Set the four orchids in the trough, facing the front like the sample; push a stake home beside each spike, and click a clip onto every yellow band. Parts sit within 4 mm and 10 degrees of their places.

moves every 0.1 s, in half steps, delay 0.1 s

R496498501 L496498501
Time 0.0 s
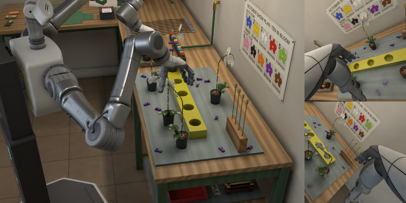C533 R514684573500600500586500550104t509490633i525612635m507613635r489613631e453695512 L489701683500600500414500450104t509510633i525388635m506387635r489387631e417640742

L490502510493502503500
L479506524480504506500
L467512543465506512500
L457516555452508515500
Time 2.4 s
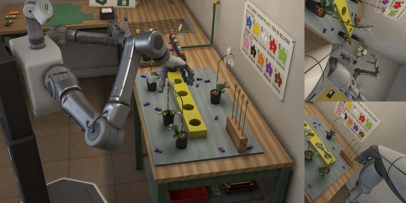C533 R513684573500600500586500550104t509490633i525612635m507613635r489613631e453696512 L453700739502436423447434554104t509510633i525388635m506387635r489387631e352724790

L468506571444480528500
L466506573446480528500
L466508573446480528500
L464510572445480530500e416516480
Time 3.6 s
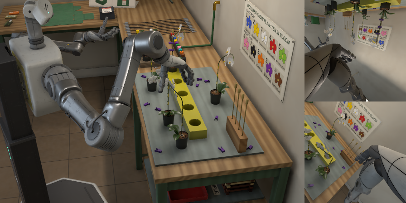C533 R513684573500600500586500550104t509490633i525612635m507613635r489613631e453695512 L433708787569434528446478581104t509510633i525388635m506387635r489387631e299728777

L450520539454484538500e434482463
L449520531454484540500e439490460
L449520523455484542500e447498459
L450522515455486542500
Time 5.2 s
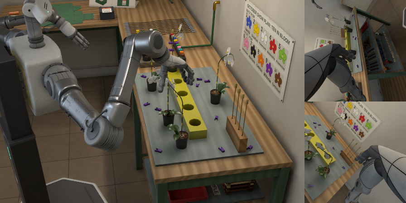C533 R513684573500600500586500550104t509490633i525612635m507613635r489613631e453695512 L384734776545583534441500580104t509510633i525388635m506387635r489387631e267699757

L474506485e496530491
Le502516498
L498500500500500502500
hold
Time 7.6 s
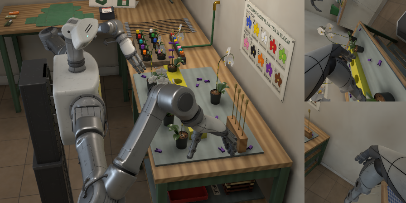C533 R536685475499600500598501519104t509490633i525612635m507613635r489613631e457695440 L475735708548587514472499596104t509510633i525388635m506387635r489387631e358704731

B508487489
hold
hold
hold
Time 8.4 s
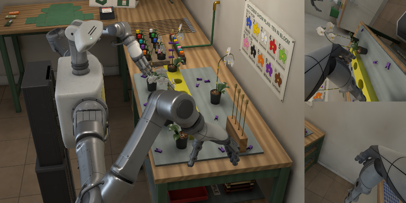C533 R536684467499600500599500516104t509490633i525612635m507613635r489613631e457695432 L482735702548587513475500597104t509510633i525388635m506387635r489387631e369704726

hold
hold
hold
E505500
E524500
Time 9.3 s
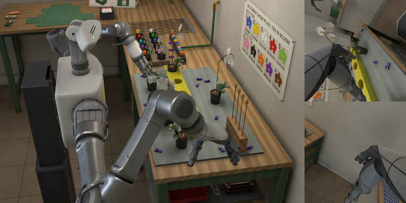C533 R536684468500600500599500516104t509490633i525612635m507613635r489613631e457695432 L482735702548587513475500597104t509510633i525388635m506387635r489387631e369704726

E639500
E627500
E601500
E565500
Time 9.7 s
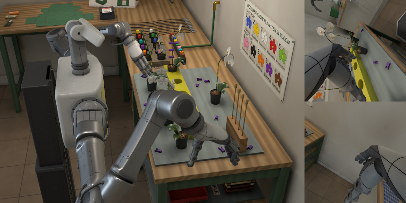C533 R536684468500600500599500516104t509490633i525612635m507613635r489613631e457695432 L482735702548587513475500597104t509510633i525388635m506387635r489387631e369704726

hold
hold
hold
hold
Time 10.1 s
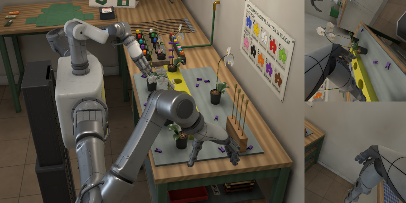C533 R536684468500600500599500516104t509490633i525612635m507613635r489613631e457695432 L482735702548587513475500597104t509510633i525388635m506387635r489387631e369704726

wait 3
Li499500500m500504500
Li497500500m499525496r499517501
Li494500500m499554477r499546491
Li493500500m500557458r500566460
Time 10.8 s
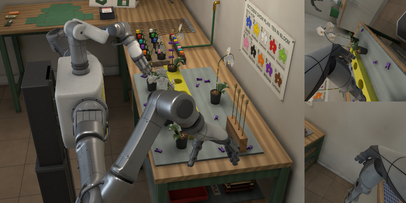C533 R536684468500600500599500516104t509490633i525612635m507613635r489613631e457695432 L482735702548587513475500597102t509510633i524387635m506395635r488390632e369704726

Lm501535454r501550443
Lm501513471r502522452
Lm501503489
Lm500502494r500499493
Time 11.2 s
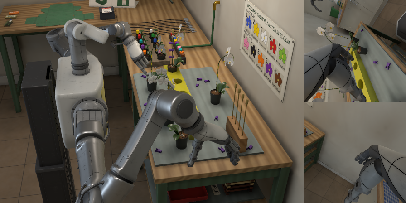C533 R536684468500600500599500516104t509490633i525612635m507613635r489613631e457695432 L482735702548587513475500597074t509510633i517389635m506451586r489457578e369704726

L500500500t500497501i499501501
L513512499496494499500t501494501i499505501r500500499
L533528496490486499500t501491501i499508501
L555546496482474496500t502490500i500509500
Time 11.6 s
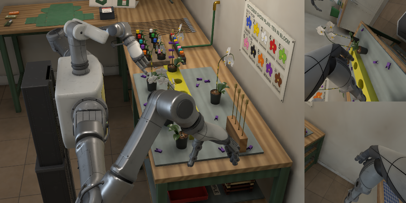C533 R536684468500600500599500516104t509490633i525612635m507613635r489613631e457695432 L483736702548587512473501596069t509507634i516391635m506453581r489456571e370704727

L572558496475462491500t501491500i500510500
L574558495470458487500t501491499i500510498e528496514
L567552493469458486500t502491495i500510494e525508511
L555542490469464486500t502490492i500510491
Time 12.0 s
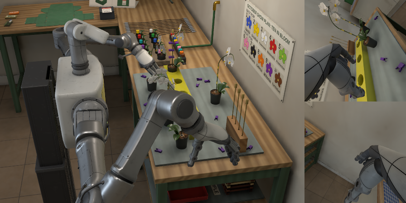C533 R536684468500600500599500516104t509490633i525612635m507613635r489613631e457695432 L497747701549587510452518586050t511495634i516404635m506453581r489457571e376703730

L548532486469468486500t502490490i500510490
L554526478468468487500t503490492i501510493e518646479
L567522468462464490500t502490496i501510497e537710452
L581514451456462496500t501492498i501510499
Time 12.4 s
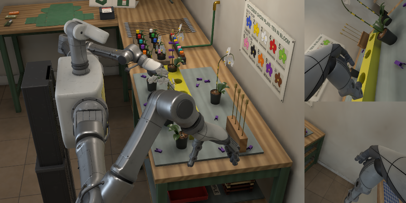C533 R536684468500600500599500516104t509490633i525612635m507613635r489613631e457695432 L509755698554584503435539565030t514482624i516419624m506453581r489457571e380718730

L591504435453462501500i501505500
L598494426452468508500i500504500
L601490423453474515500t500497500
L604494426453484524500t499500500i500503500
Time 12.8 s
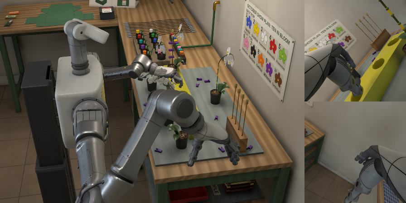C533 R536684468500600500599500516104t509490633i525612635m507613635r489613631e457695432 L530757684553584487420554527018t516474622i518427623m506453580r489457571e409764712

L605504433455492531500t500492498i502512496m500500498r500500498e657536468
L606516443457504537500t500498500i500501500m500499500r500499500e651502485
L606526451462512541500t500497500i500502500r500500501e643476496
L602538461469518545500i499494502r500500501e639458501
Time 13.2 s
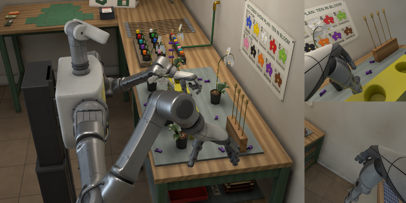C533 R536684467500600500599500516104t509490633i525612635m507613635r489613631e457695432 L551759669532587462408539510011t516470621i518433622m507453579r489456570e440766709

L596548467476524547500e639452492
L585558472481524544500e629452482
L572566476488522540500e613458472
L545562483496516527500
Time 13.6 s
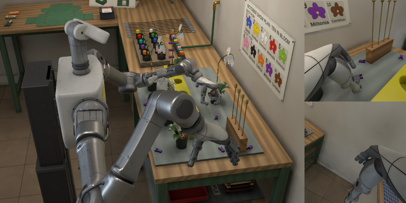C533 R536684468500600500599500516104t509490633i525612635m507613635r489613631e457695432 L568769662500584446403513520013t516470622i518429624m507452580r489457571e461759707

L523548492500508514500
L506528497500502506500
hold
hold
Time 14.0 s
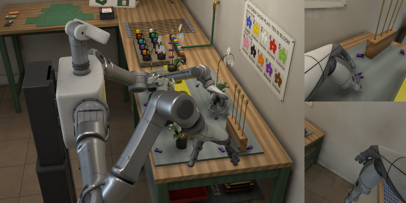C533 R536684467500600500599500516104t509490633i525612635m507613635r489613631e457696432 L574779659484582444404500527013t516470622i518429624m507452580r489457571e472755702

L499500501
hold
L499508501
L497516500
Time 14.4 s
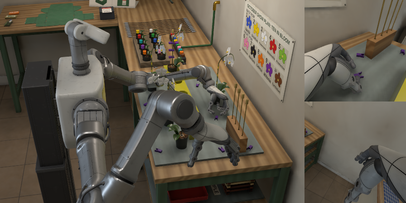C533 R536684467500600500599500516104t509490633i525612635m507613635r489613631e457696432 L574780659484582444404500527013t516470622i518429624m507452580r489457571e472755702

L497524500
L499526501501500499500
L499520501
L499512501
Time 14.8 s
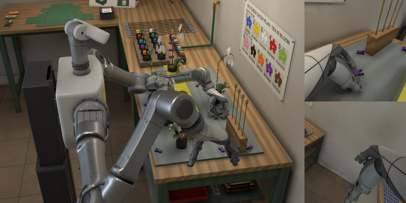C533 R536684467500600500599500516104t509490633i525612635m507613635r489613631e457696432 L574784659485582445404500527013t516470622i518429624m507452580r489457571e471757701

Lt500500501
L499510501
hold
hold
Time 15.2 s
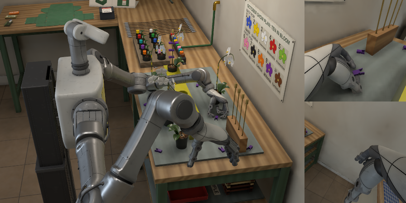C533 R535684467500600500599500516104t509490633i525612635m507613635r489613631e457695432 L574785659485582445404501527013t516470621i518429623m507452580r489457571e471757701

Lt500498501i500502500
Lt500496501i500504501
hold
Li500505500
Li501506500
Lt501495500
Li501505500
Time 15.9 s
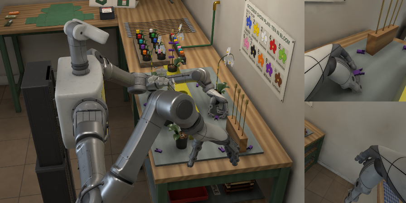C533 R535684467500600500599500516104t509490633i525612635m507613635r489613631e457695432 L574785659485582445404501527010t516470622i519433624m507453580r489457571e471757701

Li500506500
hold
Li500506500
Li501506500
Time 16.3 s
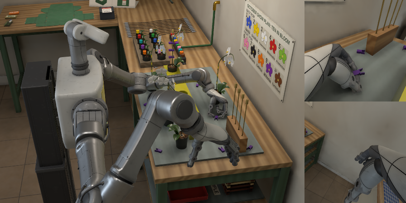C533 R535684467500600500599500516104t509490633i525612635m507613635r489613631e457695432 L574785659485582445404501527007t517469622i519438624m507453580r489457571e471757701

L496510501
Lt501496500i501506499
Lt500498500i500504498
Lt501487496i502514491m500500497r500500498
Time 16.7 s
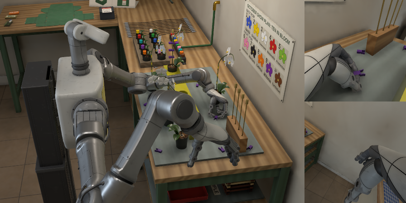C533 R535684467500600500599500516104t509490633i525612635m507613635r489613631e457695432 L574785659485582445404501527005t517468622i520441625m507453580r489457571e471757701

Lt502477491i504523484r500500497
L497502500t503473490i505525482m500500496r500500497
L499484501500498500500t503473490i504523483m500500497r500500497
L494464503500492500500t503473490m500500497r500500497
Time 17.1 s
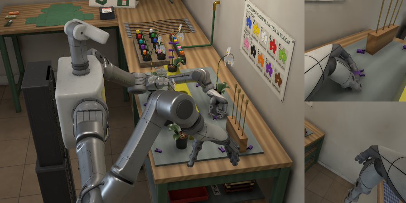C533 R536684468500600500599500516104t509490633i525612635m507613635r489613631e457695432 L574784659485582445404500526002t517466621i520443623m507452576r489457568e471757701

L486446508501480501500t502477491i504521485m500500497r500500497
L473438518503466506500t501483494i503516490m500500497r500500497
L456432535504454510500t502481493i504517489m500500497r500499497
L442432546507448513500t502479492i504519487m500500497r500499497
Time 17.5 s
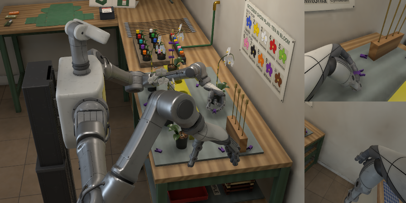C533 R536684467500600500599500516104t509490633i525612635m507613635r489613631e457696432 L571774662492583445400497509002t517466621i520443623m507452573r489456564e467757705

L429438556506442514500t502476491i504522485m500500497r500499497
L422446560504440513500t503473489i506524483m500500497r500499498
L419458560504438507500t503473489m500499497e436514515
L419470555506438503500t503474488r500498499
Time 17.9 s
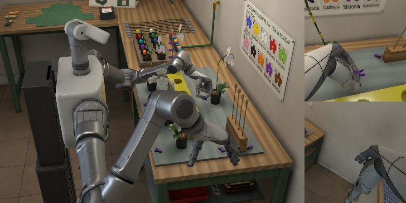C533 R536684468500600500599500516104t509490633i525612635m507613635r489613631e457696432 L557761674509585448406489467002t517466622i520443623m507452569r489455561e454757712

L421484548506438500500t503474488
L421496545504438499500t503474488
L419506543504438496500t503474488
L416516541506438494500t503474488
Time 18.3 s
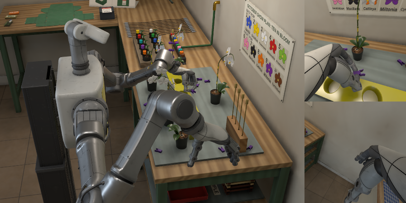C533 R536684468500600500599500516104t509490633i525612635m507613635r489613631e457695432 L542758684531586460431492428003t517466621i519443623m507451567r489453560e440763712

L411526538504438493500t503474488
L409536536504438493500t503474488
L406548536503438494500t503474488
L406556533504438496500t503474488e427540443
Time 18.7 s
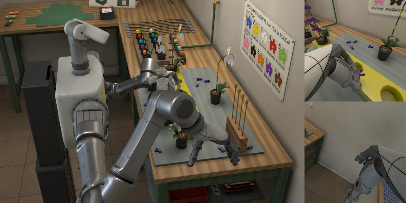C533 R536684468500600500599500516104t509490633i525612635m507613635r489613631e457695432 L522765694552584484474498404003t517466622i519443624m507451567r489453560e421775701

L409568531504438496500t503474488e425538439
L424576525504444496500t503474488e431532439
L449578517503460497500t503474488e447526446
L475568508500478500500t503474488e465516462
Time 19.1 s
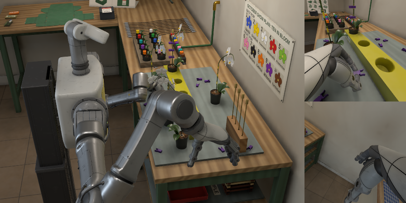C533 R536684467500600500599500516104t509490633i525612635m507613635r489613631e457695432 L507777700558582505509500400003t517466622i519443624m507451567r489453560e409780692

L490552504500490503500t502477491i505521486e480508477
L496532501t501483494i503516490m500499499r499499499e487502490
L499514501500500500500t500488496i502511494
Lt501486495i503513492r500500499
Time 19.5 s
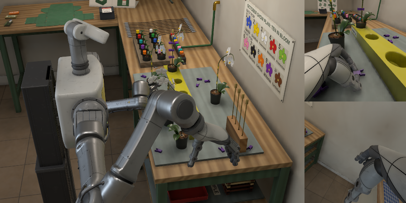C533 R536684467500600500599500516104t509490633i525612635m507613635r489613631e457695432 L506785700557582510516501401003t517466621i520443624m507451567r489453560e404782686

Lt501484495i503516490m500501500r500501500
Lt501480493i504519488m500501501
Lt501479492i504520487
Ri498500500m499486499r500495501 Lt501479492
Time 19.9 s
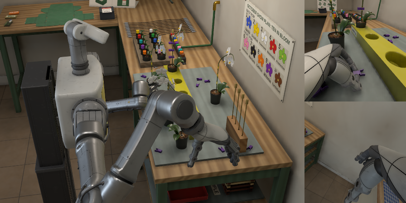C533 R536684467500600500599500516104t509490633i525612635m507613635r489613631e457695432 L506785700557581509516500401003t517466621i520443623m507451567r489453559e403782686

Ri495500500m498458489r499471498 Lt502479493
Ri493500500m499440463r499437474 Lt501479493
Ri494500499m501452449r501438447 Lt501479493r500500501
Rm502477458r505466447 Lt501479493
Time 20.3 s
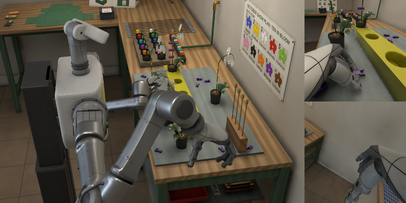C533 R536684467500600500599500516075t509490633i518611635m505552601r487551606e457695432 L506785700557581509516500401002t517466621i520443623m507451567r489453560e403782686

Rm501495480 Lt501479493
Rm501499494r499500489 Lt501479492
Rr500499495 Lt501479492
R500502511499496499500t501505501i499500500m500500499 Lt501487496i502512493
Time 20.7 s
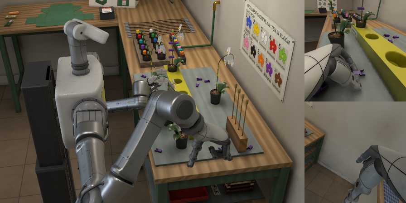C533 R536684467500600500599500516071t509490633i517608636m507547581r489544574e457695432 L506785700557581509516500401002t517466621i520443623m507451567r489453560e403782686

R506516531496486499500t501508501i499497500 Lt500498500i500502499
R512532552493474499500t502510501i500493500 Lt500501500i499500500
R519546574490460496500t502510500i500491500 Li498499500
R521552586489448491500t502510500i500491499 Lt500502501
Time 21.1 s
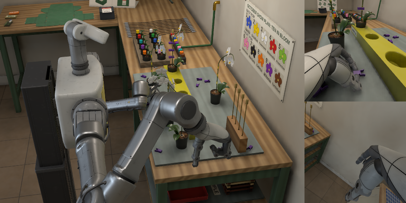C533 R538689474501600497596500529059t510499634i516602636m507547580r489543572e458695432 L506785701557581509516500401004t517466620i521442624m507451567r489453560e404782686

R521554589490442487500t502509497i500491496 L497506500t500502501i500499500
R519552585492442486500t502509494i500490493 L497498500t499505501i499495500
R519552582493442484500t502510490i500490490 L499476501t498510502i498489500m500501505r500502504
R519550579494440483500t502510490i500491491 L500456503501506501500t498511502i497486500m500501506r501503507
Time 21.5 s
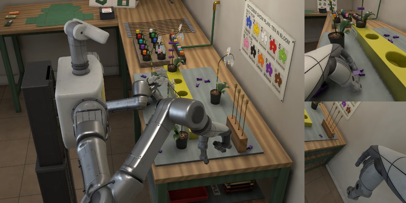C533 R543701492511599490576497564039t513512630i516588631m507547580r489543572e461696433 L506785700557582509516500401008t517469621i520438623m507451568r489453560e404782686

R518550578497440480500t502510494i500491495 L503456503501522507500t499505501i498491500m500500506r501503507e511480540
R518552578497442480500t502509497i501491498 L506466503500538514500t500499500i499497500m500500507r500501506e501466561
R519554582500442480500i501495500 L513470504503548520500m500500506r500500504e500456574
R521556586502440482500i501495500 L516472504504552521500t501496500m500501505r500500503e504448575
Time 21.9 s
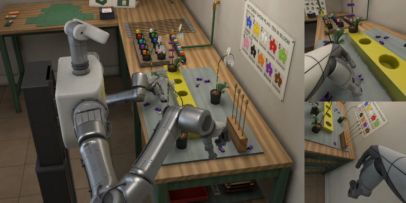C533 R548712508527596495543493590022t515524622i517577624m507547580r489543572e466700434 L507776700552585500497501400019t515475622i518428623m507452576r489457569e406778694

R521558589502440482500t500503500i500497500 L518474504507554521500m500500502e505444574
R522562591502442482500t500501501i500499500 L517476503510554521500t500497500m500500501e505442571
R525564593504440482500t500503500i501492498m500500499r500500499 L516476504511554520500t500497500m500500501e504436569
R526566595504440482500t500500501i500499500m500500501r500500499 L514474503513556518500e501430566
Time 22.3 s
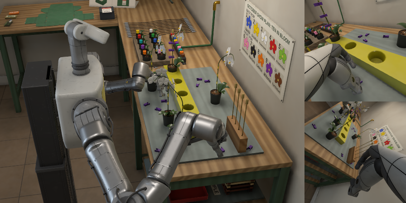C533 R554724527538592509501490599017t516527622i517574624m507547580r489543572e478709439 L510772701535593488459504409015t516472622i518428623m507453579r489457571e407767709

R525568596504440482500t500502500i500499500m500500501 L511474506513558516500e495428561
R524570598506442483500i499503501m500500501r500500501 L506476506514558514500e488426557
R524570598506442483500i500501500r500500501 L500478508514558511500e479424549
R524570598506442483500 L493478510516558510500e473420544
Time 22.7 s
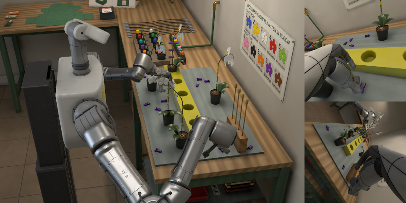C533 R560739548540587530458489590015t516529622i518572624m507547581r489543571e494726452 L512767702518598488426505433014t516470622i518428623m507453580r489457571e406752722

R524572598504442484500 L486478511516558507500
R524574595504442484500 L482478513514558506500
R525574593507442484500 L476478513516558504500
R526574592509442486500 L473478513516558504500
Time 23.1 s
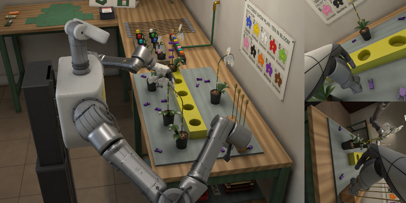C533 R565754569532581549423492563015t516529622i518572623m507547581r489543572e509737471 L509763704508600494405505470014t516470622i518428623m507453580r489457571e400735730

R525574591509442486500 L469478511517558503500
R522572585509444486500 L467480510516558501500
R521570575510448487500 L466478508517558500500
R515560558509456492500 L465476507517558497500
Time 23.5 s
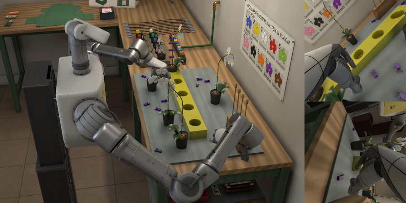C533 R570772591513574567402497521015t516529622i518572623m507547581r489543572e523742501 L502759707505600505402504518014t516470622i518428623m507453580r489457571e389714734

R510544535507468493500 L463474503518558496500
R506526517504480496500 L465474498520556494500
L465472496520556492500e476476493
L466472494520556489500e476494490
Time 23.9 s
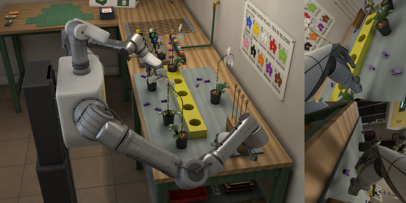C533 R571778597502571571400499504015t516529622i518572623m507547581r489543572e526742512 L496754708513598514415503552014t516470622i518428623m507453580r489457571e384706733

L465470493518556487500
L465466490520556486500
L465462487517554483500
L463458486516552482500
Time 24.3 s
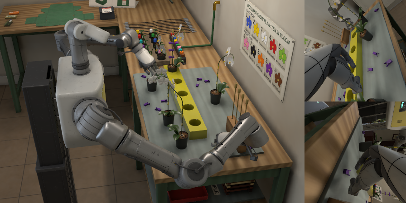C533 R571778597503571570400499505015t516529622i518572623m507547581r489543572e526741512 L490747707530593520443501582014t516470622i518428623m507453580r489457571e377706730

L459452481511550483500
L461450480509542486500
L470460484504526490500
R499500499 L480474489501514496500
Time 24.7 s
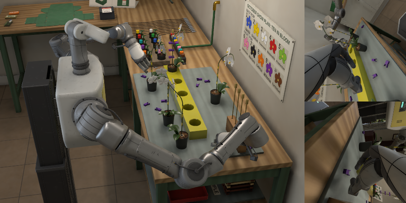C533 R571778597503571570400500505015t516529622i518572623m507547581r489543572e526741512 L483737703547587514472499596014t516470622i518428623m507453580r489457571e371712727

L490488493
hold
hold
hold
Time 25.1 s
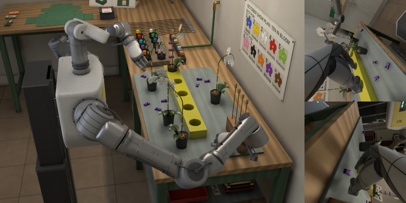C533 R571778597503571570400500505015t516529622i518572623m507547581r489543572e526741513 L481735702548587513476500597014t516470622i518428623m507453580r489457571e371714726

hold
R497496494 L497496497
L496496496
hold
hold
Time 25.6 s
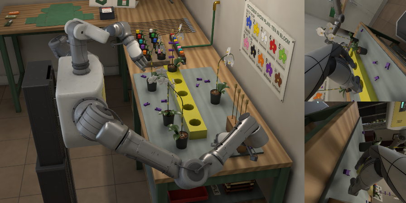C533 R571778596503571570400500505015t516529622i518572623m507547581r489543572e526741512 L481735702548587513476500597014t516470622i518428623m507453580r489457571e371714726

hold
L523506494493492499500t500501500
L550516490486480497500
L571524489479468493500e530496516
L579528486472460489500e528508511
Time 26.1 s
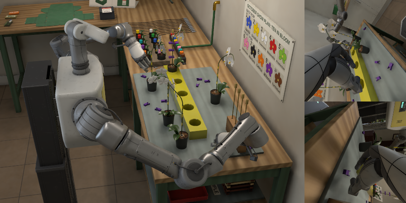C533 R571778596503571570400500505015t516529622i518572623m507547581r489543572e526741512 L488738701548587511467506594014t516471622i518428623m507453580r489457571e375713728

L579528486465458484500e524522507
L575526485460456483500e524542502
L571524483458458483500e527572493
L569522476456462484500e537612480
